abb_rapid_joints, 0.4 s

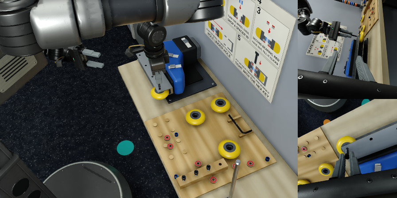R joints 81 44 -114 110 -63 -17 -157, 426 -307 870, 0 0 -100, 75 66 0, 12. L joints 47 25 -117 83 33 25 -37, 410 -40 882, 13 -99 0, 0 0 -100, 46. Torso joints 839. Camera -185 -747 1605, 52 43 -74, 51 -85 -13
T_ROB_R: MoveAbsJ [80.5,43.8,-114.4,110.3,-62.8,-16.8,-157.4], vmax, fine, tool0;
T_ROB_R: g_MoveTo 11.6;
T_ROB_L: MoveAbsJ [46.7,24.7,-116.6,83.4,33.4,24.8,-37.3], vmax, fine, tool0;
T_ROB_L: g_MoveTo 45.8;
Set_torso [839.0];

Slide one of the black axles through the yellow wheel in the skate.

T_ROB_R: MoveAbsJ [79.2,43.5,-114.6,108.9,-61.6,-17.4,-158.4], vmax, fine, tool0;
T_ROB_R: g_MoveTo 0.1;
